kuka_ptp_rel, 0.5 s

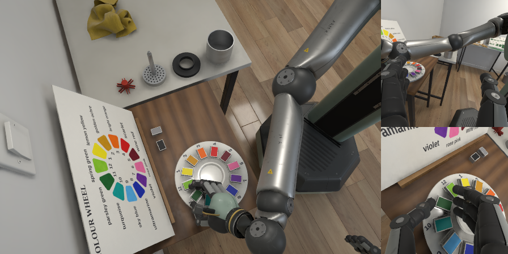R joints 61 2 -57 45 24 -109 148, 722 -224 46, 8 -68 -72, -84 -44 32, 30, tips 0 -25 145, 23 23 146, 0 23 146, -23 23 147. L joints 60 52 -60 93 -48 59 142, 516 88 226, -24 -97 -7, -97 23 10, 126, tips 0 76 145, 23 -74 147, 0 -74 147, -23 -74 147. Torso joints 660. Camera 788 -184 748, -27 -26 -93, -69 72 0

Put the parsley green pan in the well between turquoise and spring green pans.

R: PTP_REL {A1 -4.33, A2 16.65, A3 0.55, A4 28.64, A5 -0.53, A6 -5.05, A7 -10.56}
R: GRIP(45.7)
R: SET_thumb({thumb_x 0.0, thumb_y -8.9, thumb_z 0.1})
R: SET_index({index_x 0.0, index_y 9.8, index_z 0.1})
R: SET_middle({middle_x 0.0, middle_y 9.8, middle_z 0.1})
R: SET_ring({ring_x 0.0, ring_y 9.9, ring_z 0.0})
